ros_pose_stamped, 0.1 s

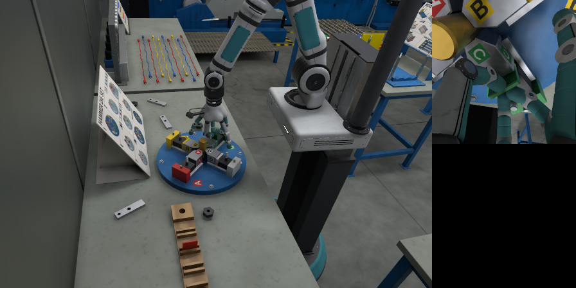R 393 -23 84, -6 5 -100, -64 -76 0, 5, tips 0 -10 132, 89 -29 145, 6 9 132, -6 9 133, -89 -29 145. Base. Camera 602 956 835, -17 -76 -62, -98 16 8
pose: {position: {x: 0.3928, y: -0.0229, z: 0.0844}, orientation: {x: -0.939, y: 0.343, z: 0.034, w: 0.012}}
gripper: {position: 0.0050}
thumb: {thumb_x: 0.0000, thumb_y: -0.0101, thumb_z: 0.1320}
index: {index_x: 0.0892, index_y: -0.0291, index_z: 0.1454}
middle: {middle_x: 0.0059, middle_y: 0.0090, middle_z: 0.1324}
ring: {ring_x: -0.0059, ring_y: 0.0089, ring_z: 0.1326}
little: {little_x: -0.0887, little_y: -0.0287, little_z: 0.1450}
base: {forward: 0.0000, left: 0.0000, turn_left: 0.000}

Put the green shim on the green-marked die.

pose: {position: {x: 0.3931, y: -0.0232, z: 0.0803}, orientation: {x: -0.939, y: 0.343, z: 0.029, w: 0.026}}
gripper: {position: 0.0000}
thumb: {thumb_x: 0.0000, thumb_y: 0.0054, thumb_z: 0.1175}
index: {index_x: 0.0897, index_y: -0.0291, index_z: 0.1446}
middle: {middle_x: 0.0004, middle_y: -0.0053, middle_z: 0.1208}
ring: {ring_x: 0.0026, ring_y: -0.0063, ring_z: 0.1172}
little: {little_x: -0.0887, little_y: -0.0287, little_z: 0.1449}
base: {forward: 0.0000, left: -0.0001, turn_left: 0.000}
